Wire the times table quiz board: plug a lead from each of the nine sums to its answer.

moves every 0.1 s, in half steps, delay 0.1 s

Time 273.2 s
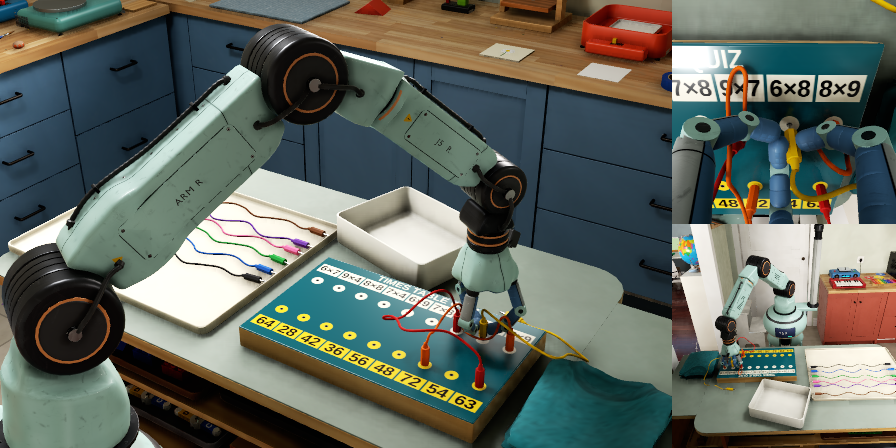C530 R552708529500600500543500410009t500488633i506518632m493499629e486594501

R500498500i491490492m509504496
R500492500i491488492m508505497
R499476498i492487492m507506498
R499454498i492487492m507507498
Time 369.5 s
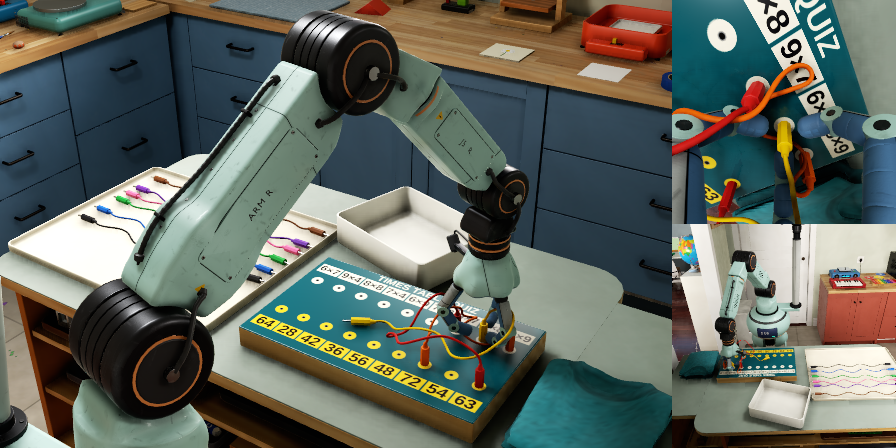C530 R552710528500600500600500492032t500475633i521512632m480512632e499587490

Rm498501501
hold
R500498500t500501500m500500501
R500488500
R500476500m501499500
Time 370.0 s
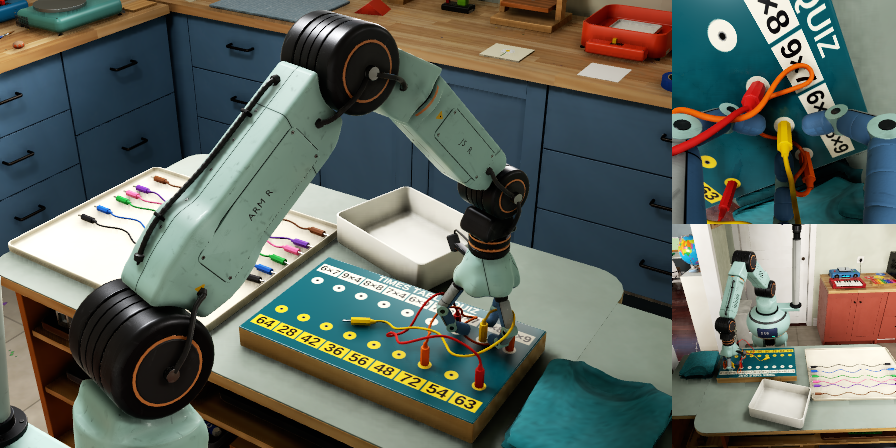C530 R552709528500600500600500492036t500474633i522513633m477513633e499587490

R500456500
R500438500m501499500
R499418498
R499406498
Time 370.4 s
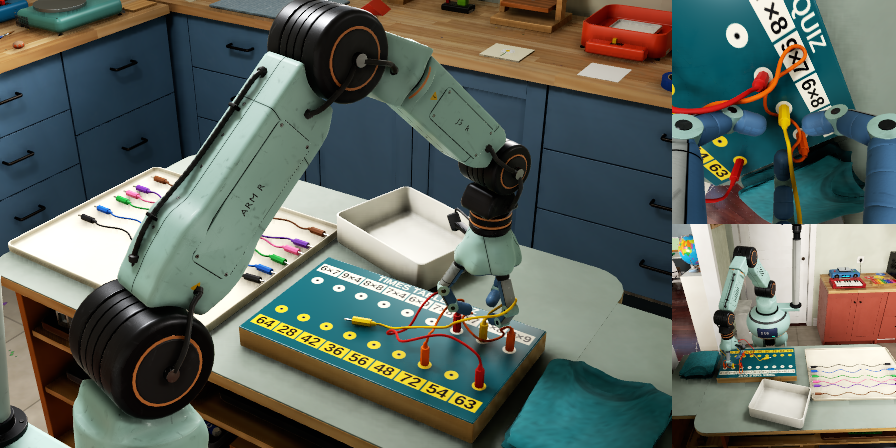C530 R552698528500600500600500492034t500475633i522513633m478512633e496583487

R500400500m501501499
R500404500
R502422499
R502446499m499502500
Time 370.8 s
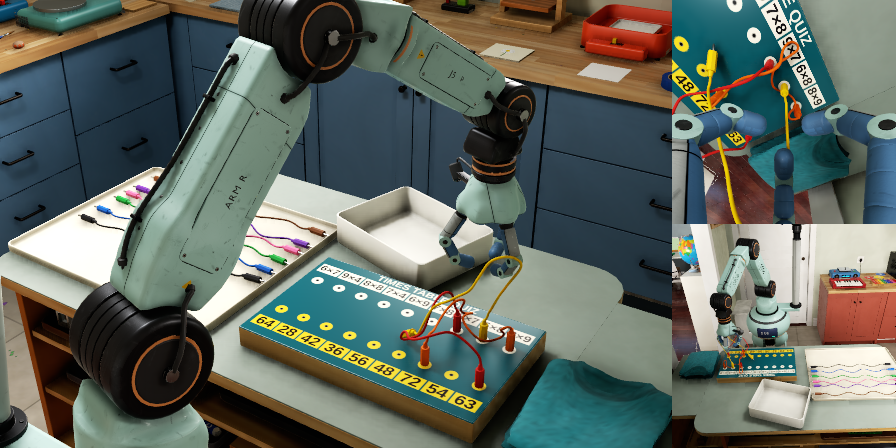C530 R552677528500600500600500492033t500475633i522513633m480512632e489575482

R500476500m499500501
R498494501
hold
hold
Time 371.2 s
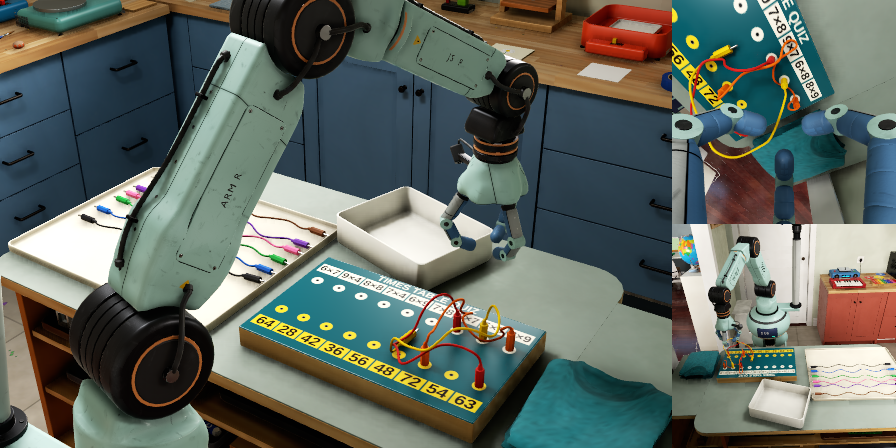C530 R552672528500600500600500492034t500475633i522513633m478513633e487573481

R494500501500492500500t500494500i505503500m495503500
R484500504500480500500t500491505i515509512m485509512
R470500507503466501500t500479513i524514513m476514513
R457500510503452501500t500467513i527515510m473516510
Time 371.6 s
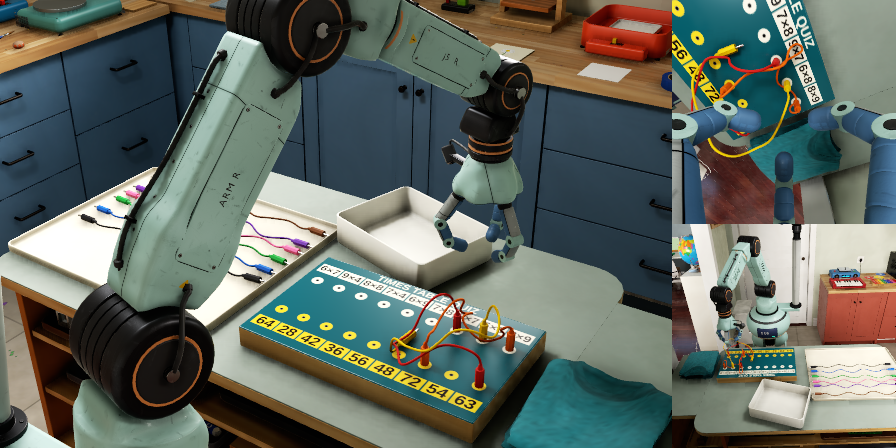C530 R550672528500600500600500503053t500468636i531518640m469518640e486572480

R445498512503440501500t500470508i521512504m478512504
R437498514503432501500i513507501
R435500515504428500500m494503500
R437500514504428500500t500498499
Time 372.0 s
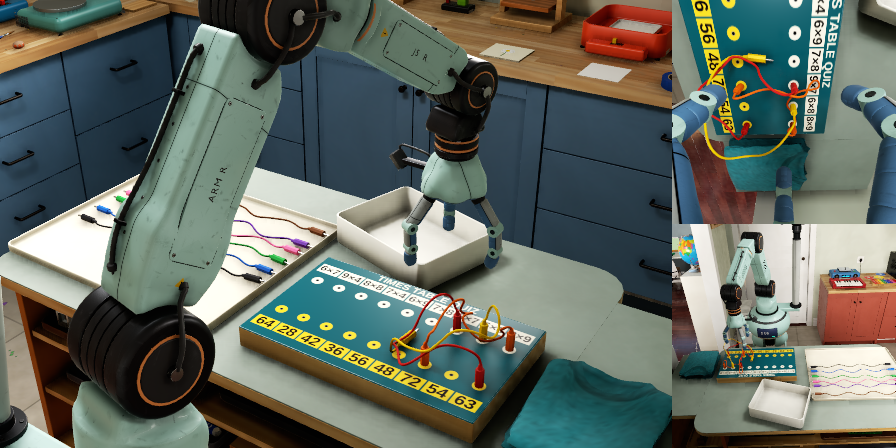C530 R537672531499600502588500548113t500435647i556532647m444532647e480568479

R440502515504426500500
R444506515504426500500
R451512515504428498500
R454516516505428497500
